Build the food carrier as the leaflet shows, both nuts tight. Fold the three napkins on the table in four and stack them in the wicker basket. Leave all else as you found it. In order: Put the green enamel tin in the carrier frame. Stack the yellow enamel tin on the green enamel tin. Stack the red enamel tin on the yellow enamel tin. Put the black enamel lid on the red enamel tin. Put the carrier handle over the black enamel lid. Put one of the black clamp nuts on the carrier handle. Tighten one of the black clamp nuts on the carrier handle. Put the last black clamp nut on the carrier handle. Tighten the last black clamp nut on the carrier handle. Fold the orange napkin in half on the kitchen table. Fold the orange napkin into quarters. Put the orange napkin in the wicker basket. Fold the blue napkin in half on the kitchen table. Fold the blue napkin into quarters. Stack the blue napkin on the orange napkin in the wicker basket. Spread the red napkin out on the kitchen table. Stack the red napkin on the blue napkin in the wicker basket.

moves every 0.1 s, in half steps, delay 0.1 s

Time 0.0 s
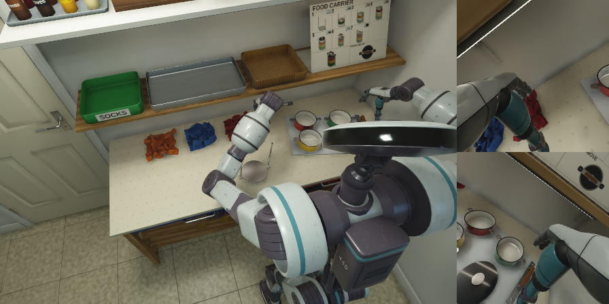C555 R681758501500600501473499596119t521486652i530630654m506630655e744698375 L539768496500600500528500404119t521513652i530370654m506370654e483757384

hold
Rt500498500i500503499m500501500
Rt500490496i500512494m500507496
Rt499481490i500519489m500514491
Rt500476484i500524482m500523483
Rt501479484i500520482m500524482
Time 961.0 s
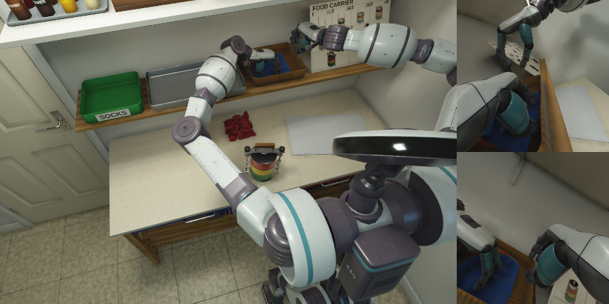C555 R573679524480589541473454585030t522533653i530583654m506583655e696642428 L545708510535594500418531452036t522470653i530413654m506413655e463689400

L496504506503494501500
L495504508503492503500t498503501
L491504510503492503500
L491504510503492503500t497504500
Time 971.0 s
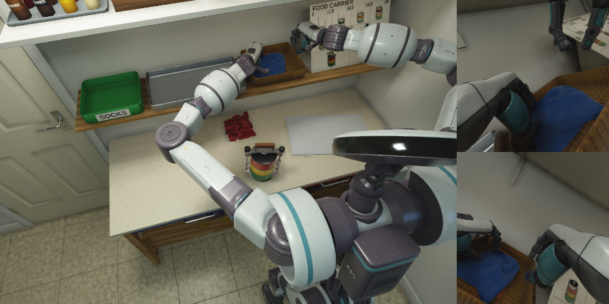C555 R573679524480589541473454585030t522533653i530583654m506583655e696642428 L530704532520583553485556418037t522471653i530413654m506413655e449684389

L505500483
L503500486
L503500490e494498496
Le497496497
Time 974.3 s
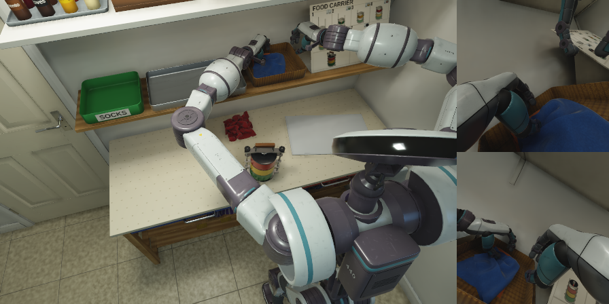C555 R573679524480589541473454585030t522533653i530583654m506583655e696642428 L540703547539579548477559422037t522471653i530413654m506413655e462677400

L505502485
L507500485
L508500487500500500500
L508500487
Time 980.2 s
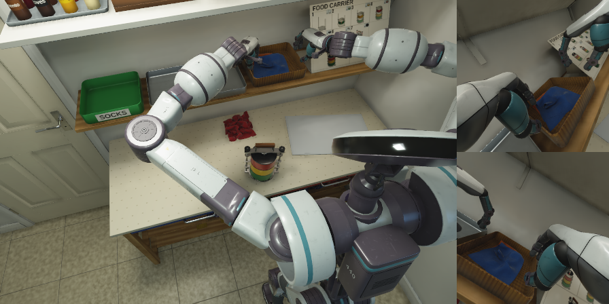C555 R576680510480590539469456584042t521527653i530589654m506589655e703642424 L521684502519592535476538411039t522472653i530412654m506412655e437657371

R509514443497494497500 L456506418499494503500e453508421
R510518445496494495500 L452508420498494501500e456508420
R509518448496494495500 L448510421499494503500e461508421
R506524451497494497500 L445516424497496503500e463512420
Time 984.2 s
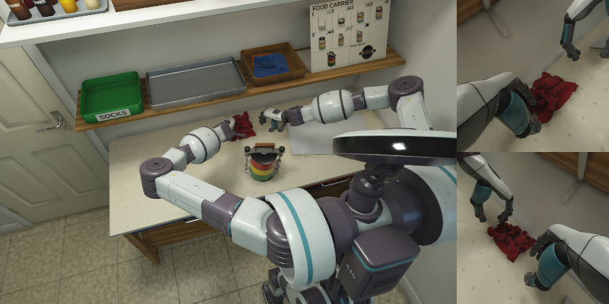C555 R547788498487598516437479575042t521527653i530589654m506589655e670685445 L494794490501598517496517402039t522472653i530412654m506412655e434703365

L505516513489486500500t500496500i500504500m500504500e520496531
L506520517487484500500t500494499m500502499
L507516519487484500500t500500501i500500501m500501500
L505518515485484501500t500499500i500501500m500501500
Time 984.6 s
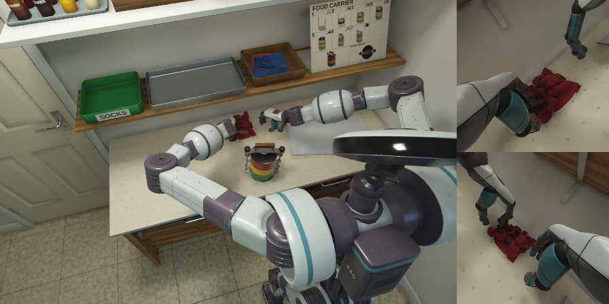C555 R547787498487598516437479575042t521527653i530589654m506589655e670685445 L495797492501599512503512401033t522469653i530415654m506415654e437702369

L505518513487486500500t500495499i500504499m500503500
L503522508492490501500t500499500i500502500m500501500
L501530502t500497500i500503500m500501500
L498528501t500502501i500498500
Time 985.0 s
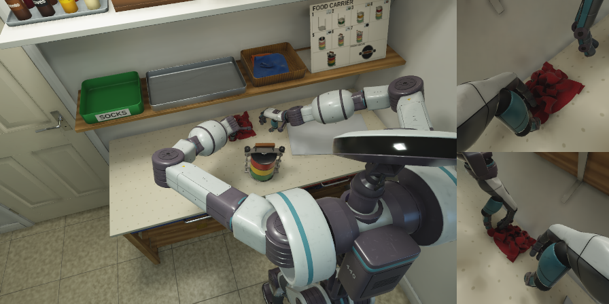C555 R547787498487598516437479575042t521527653i530589654m506589655e670685445 L496802494500600503514502401029t522466653i530418654m506416654e442704376

L500520500i500499500
L502514499
R500500500 L502512499
hold
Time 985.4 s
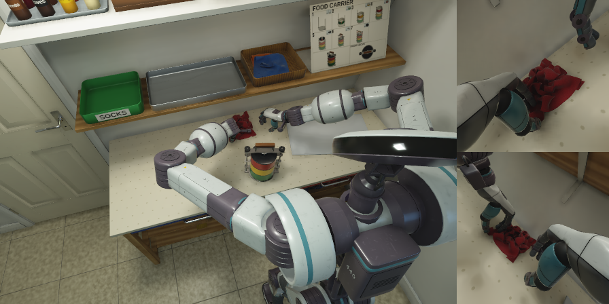C555 R547787498487598516437479575042t521527653i530589654m506589655e670685445 L496806494500600503514503401030t522467653i530417655m506417654e443707376

Lm500499501
Lt500501500
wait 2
Lm500499500
Lt500499500i500501500m500501500
Lt500495499i500503499m500502499
L499502503t501490498i500506499m500504499
Lt501484496i500510497m500506498
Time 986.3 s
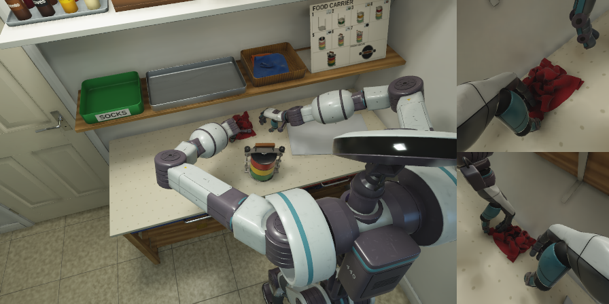C555 R547787498487598516437479575042t521527653i530589654m506589655e670685445 L496806494500600503514503401030t521467653i530417655m506417655e443707376

L499502503503500501500t502479494i500513497m500507498
Lm500506498
Lt502486496i500511497m500505499
Lt502486496i499513496m500504499
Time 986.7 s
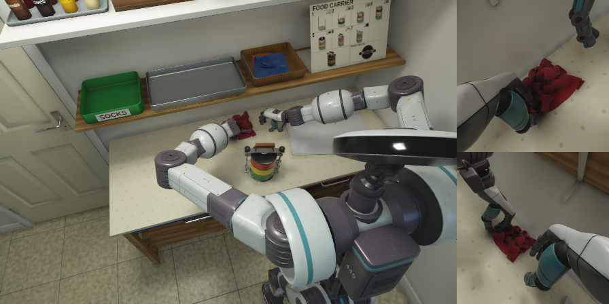C555 R547787498487598516437479575042t521527653i530589654m506589655e670685445 L496806494499600504514504401009t521453650i530424653m506424652e443707376

Lm500504500
Lt504486495i499515495
Lt504488496i500512496m500503500
Li500511497m500503499
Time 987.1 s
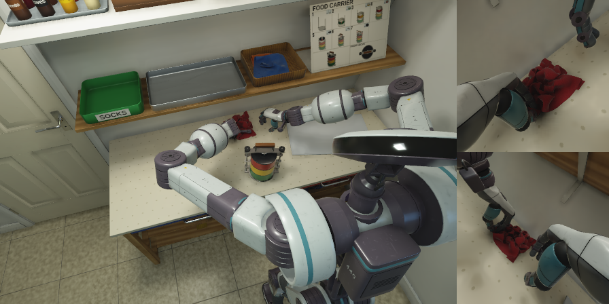C555 R547787498487598516437479575042t521527653i530589654m506589655e670685445 L496806494499600504514504401000t521447648i529429652m506429652e443707376

Lt503489496
Lt503488496i499512496m500503499
Li499512496m500503500
Li500513496
Lt503486495m500503500
Li500514495
Lt503485494m501503499
Lt503485494i499515494
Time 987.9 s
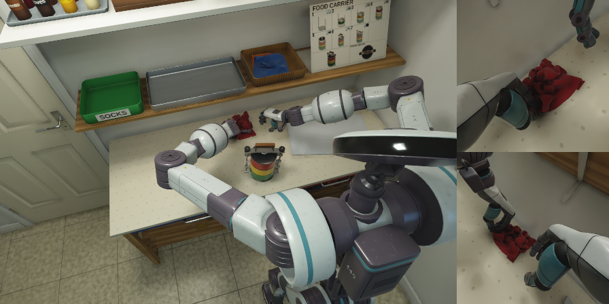C555 R547787498487598516437479575042t521527653i530589654m506589655e670685445 L496806494499600504514504401000t521446650i530429654m506435651e443707376

L500494500e497490503
L500486500m500501500
L497480499
L494478496
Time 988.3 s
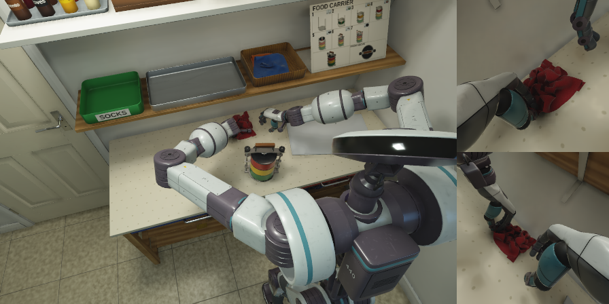C555 R547788498487598516437479575042t521527653i530589654m506589655e670686445 L496804494499600504514504401000t521446650i531429654m507436651e443706376

L487480494t503485494
L480482492
L476486492
L473488491
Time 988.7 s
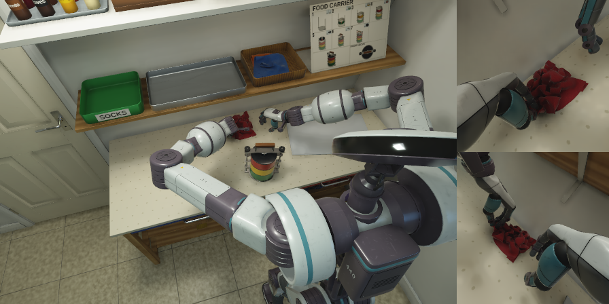C555 R547787498487598516437479575042t521527653i530589654m506589655e670686445 L492800493499600504514504401000t521446650i531429654m506436651e440704374

L483494493
hold
hold
hold
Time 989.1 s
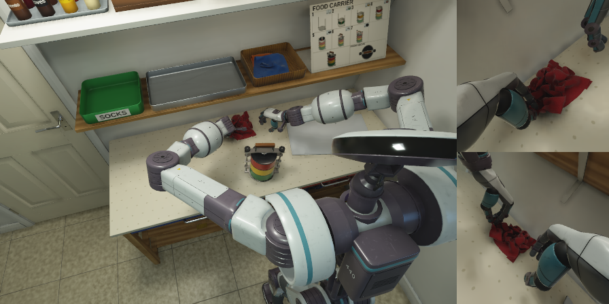C555 R547787498487598516437479575042t521527653i530589654m506589655e670686445 L490799492499600504514504401000t521446650i531429654m506436651e438702372

hold
hold
hold
L490500495500502500500
L480500490e489490487
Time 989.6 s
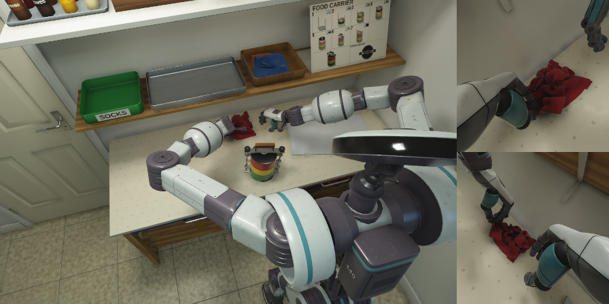C555 R547787498487598516437479575042t521527653i530589654m506589655e670686445 L490799492499600504513504401000t521446650i531429654m506436651e438702372

L467498486502504499500e484488478
L460498484504504499500e478490470
L453498481504504501500
L455500480503506501500
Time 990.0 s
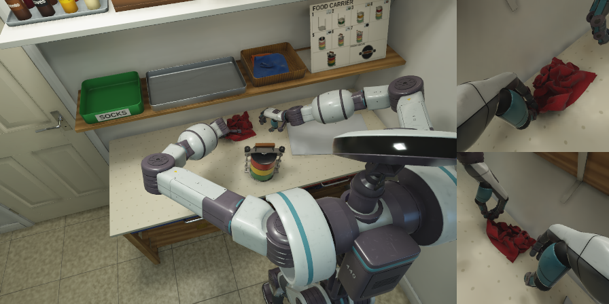C555 R547787498487598516437479575042t521527653i530589654m506589655e670685445 L483798489499600505511505401000t521446650i531429654m506436651e435700367

L455498482502506499500
L455500482502504499500
L455502482502504499500
L455502482502504499500e482486474
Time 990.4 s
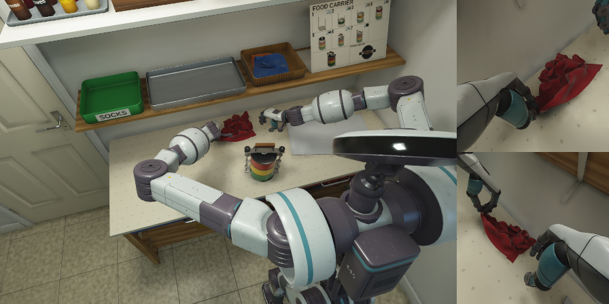C555 R547787498487598516437479575042t521527653i530589654m506589655e670685445 L473799485499600507507507401000t521446650i531429654m506436651e430699360

L455502482502504499500
L457502481502504499500
L465502485500504500500
L474502488
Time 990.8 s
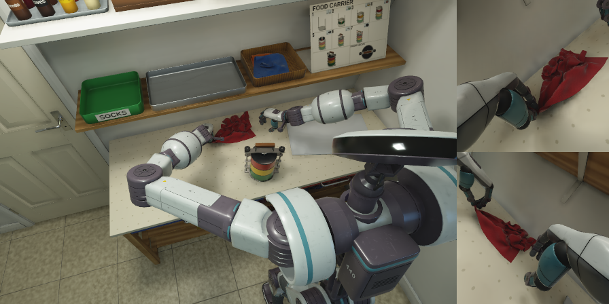C555 R547787498487598516437479575042t521527653i530589654m506589655e670686445 L464799481500600509504509400000t521446650i531429654m506436651e427697355

L485502495500502500500
L495502498
hold
hold
hold
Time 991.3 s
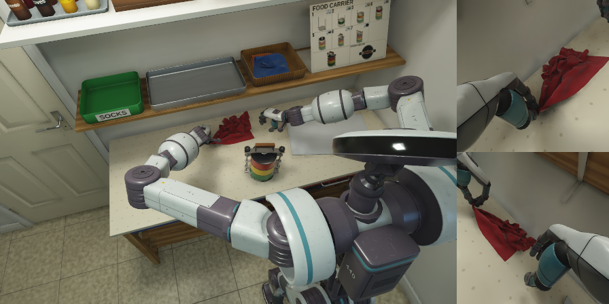C555 R547787498487598516437479575042t521527653i530589654m506589655e670686445 L461799480500600509503509400000t521446650i531429654m506436651e426696353

hold
R490500502501502502500i500501500m500501500
R479502501
R467504501503504501500
R458502502504506501500
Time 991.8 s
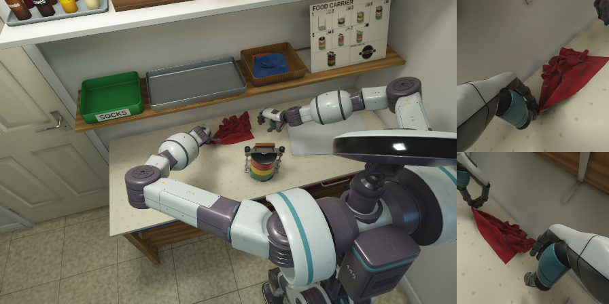C555 R545788498486598516438479576043t521527653i530590654m506590655e669687446 L461799480500600509503509400000t521446650i531429654m506436651e426696353

R454506502505508502500e460522508
R455508504506508504500
R456510503506508504500
R456514503505510502500
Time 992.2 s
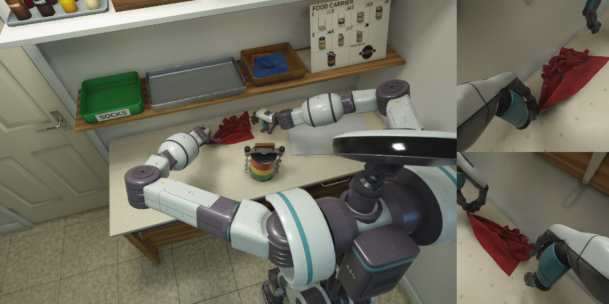C555 R536789499486597520443475578043t521527653i530590654m506590655e661691447 L461799480500600509503509400000t521446650i531429654m506436651e426696353

R458518502506512504500
R460524502508510504500e460540500
R469532503508510504500e463540498
R474536503506508504500e468540494
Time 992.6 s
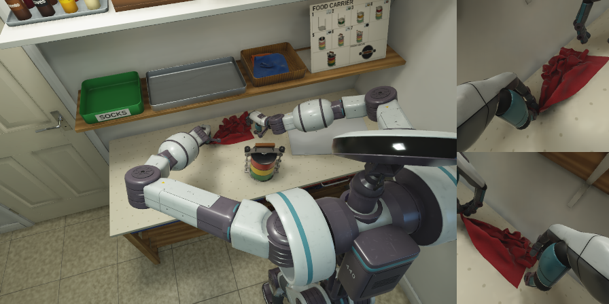C555 R526793500485595525450470581043t521527653i530590654m506590655e653699447 L461799480500600509503509400000t521446650i531429654m506436651e426696353

R484542504e476540494
R492540501503502501500e483532493
R498538501
R500526500
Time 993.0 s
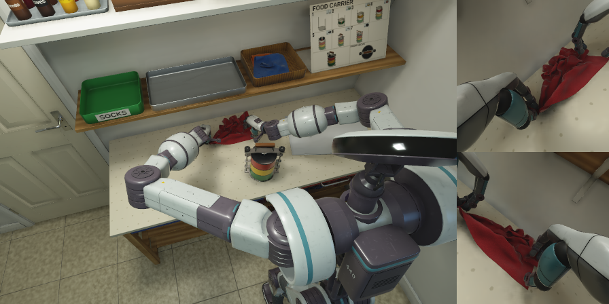C555 R523802501484595528453468582043t521527653i530590654m506590655e647707446 L461799480500600509503509400000t521446650i531429654m506436651e426696353

R500512500
hold
Rt500499501
hold
Rt500498501
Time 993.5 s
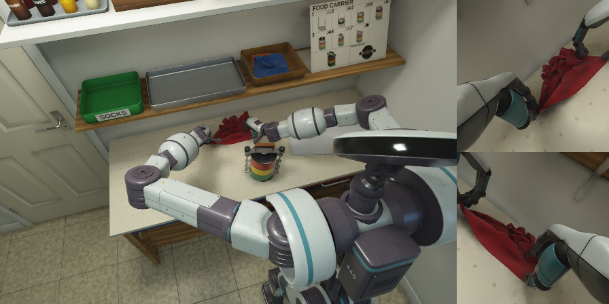C555 R523803501484595528453468582042t521527653i530590654m506590655e646709445 L461799480500600509503509400000t521446650i531429654m506436651e426696353

Rt500497500
Rt500497500
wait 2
R501506497t500496501
R502506493
R504506488
R505504485
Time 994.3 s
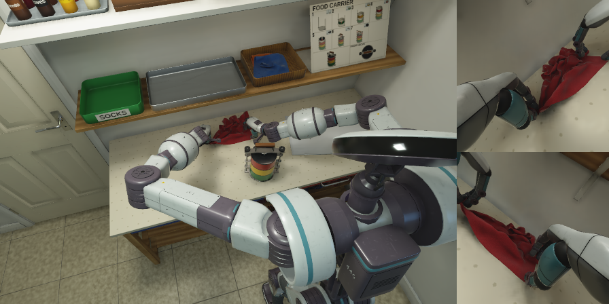C555 R524804500484595528453468582041t521529653i530590654m506590655e647709445 L461799480500600509503509400000t521446650i531429654m506436651e426696353

R507504483t501493501
R507504483t501492501
R507504478t500491501
R507504478
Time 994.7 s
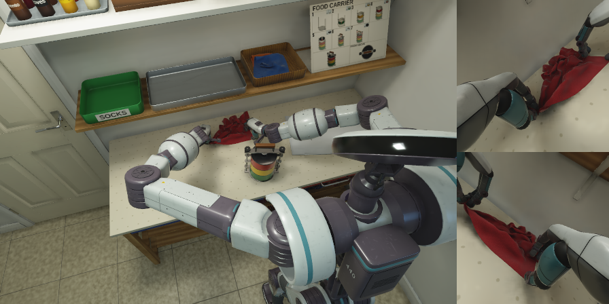C555 R525804498484595527454468583041t521529653i530590654m506590655e648710445 L461799480500600509503509400000t521446650i531429654m506436651e426696353

R506504481t500491501e508504499
R505506485t500491500
R504506488
hold
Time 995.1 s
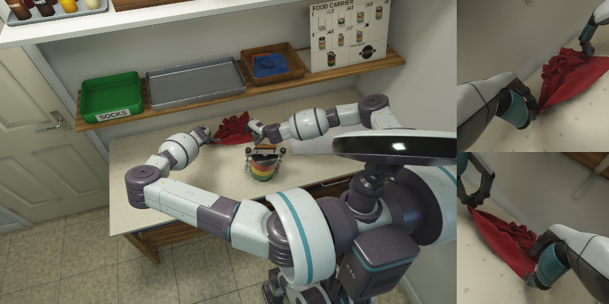C555 R526804495485596525454471584043t521527653i530590654m506590655e649708446 L461799480500600509503509400000t521446650i531429654m506436651e426696353

hold
Rt500493501
hold
Rt500494501
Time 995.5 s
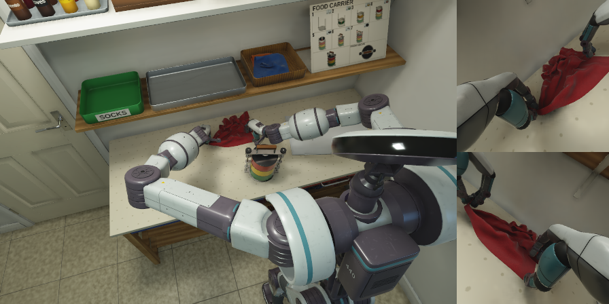C555 R526804495485596525454471584045t521525653i530590654m506590655e649708446 L461799480500600509503509400000t521446650i531429654m506436651e426696353

hold
R501506496506496500500
R501506497t500497501m500499500
R501506497504498501500t500501500i500499500
R503508497502498499500t500505499i500497499m500498499
R501508497502498499500t500509499i500494499m500496499
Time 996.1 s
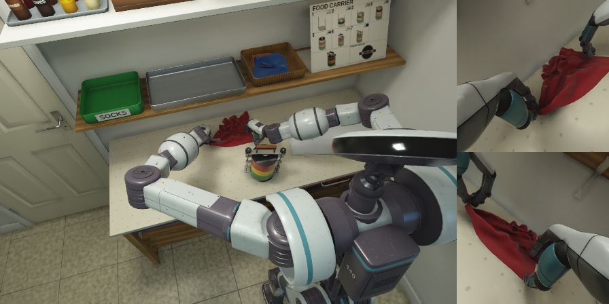C555 R526804495486596525453472584045t522525653i530590654m506590655e649708446 L461799480500600509503509400000t521446650i531429654m506436651e426696353

R502506499500498500500t500506499i500496499m500497499
R502506499500498500500t501508499i500496500m500497500
R500504500502496499500t500503500
R501504497502496499500t500496501i500503501m500502501
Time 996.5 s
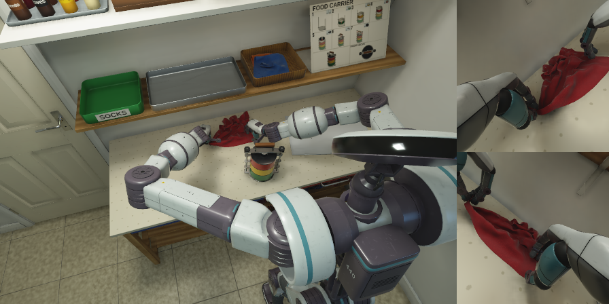C555 R526804495488597521453476585033t522532652i530585653m506586654e647706446 L461799480500600509503509400000t521446650i531429654m506436651e426696353

R502502499500498500500m500502501
R500504500497498499500i500503501 L500500500
R500504500495498498500t499495501m500499500
R500506500495500498500t499495501m500499500
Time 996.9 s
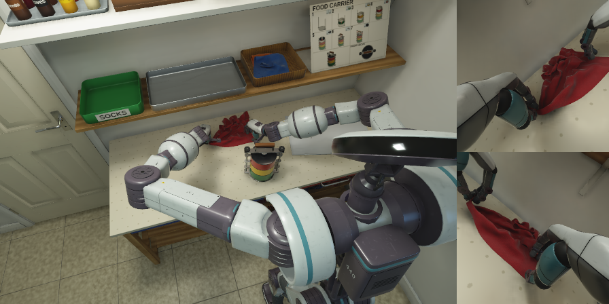C555 R526805495489597519452478585035t522533652i530587654m506588655e647706447 L461799480500600509503509400000t521446650i531429654m506436651e426696353

R500506500495500498500t499496501
R500506500494500496500i500499500
R500506500492500495500t499496501m500499500
R500506500492500495500i500499500e484482504
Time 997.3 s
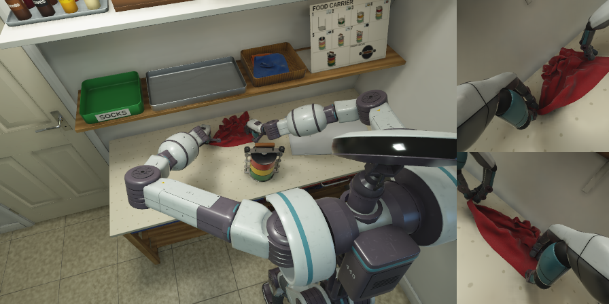C555 R526805495491598516451482585033t522533652i530587655m506587655e646704447 L461799480500600509503509400000t521446650i531429654m506436651e426696353

R500506500492500496500t499494502
hold
Rt499493502
Rt499492501
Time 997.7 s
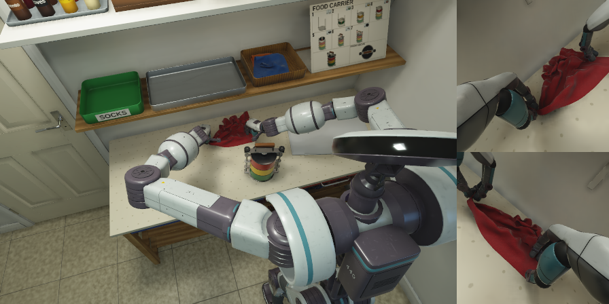C555 R526805495494599510451488586032t521534653i530586655m506586655e643701448 L461799480500600509503509400000t521446650i531429654m506436651e426696353

Rt499491501
Rt499490501
Rt499489501
R502506499499500498500
R502506499494500496500t499489501
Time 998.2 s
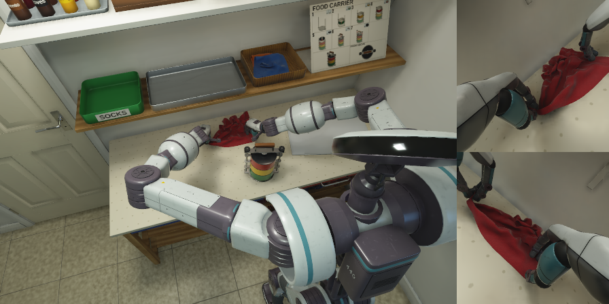C555 R526805495494599510451488586033t521533653i530586655m506586655e643701448 L461799480500600509503509400000t521446650i531429654m506436651e426696353

R500508500492500495500t499489501
R498508501489500493500
R498508501492500495500
R500506500495500498500
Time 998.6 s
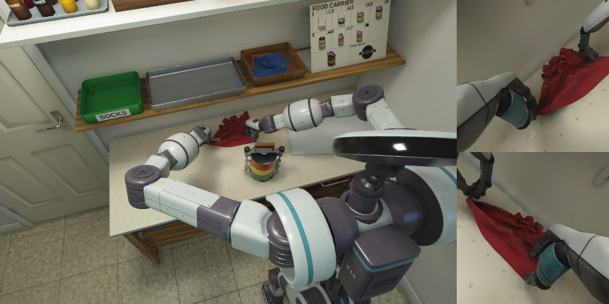C555 R526806495498600504451496587037t521529653i530586655m506586655e640699448 L461799480500600509503509400000t521446650i531429654m506436651e426696353

hold
Rt500493501
Rt500494501
Rt500496501i500499500m500499500
Rt501504499i500496499m500498499
Rt501508499i500494499m500497499
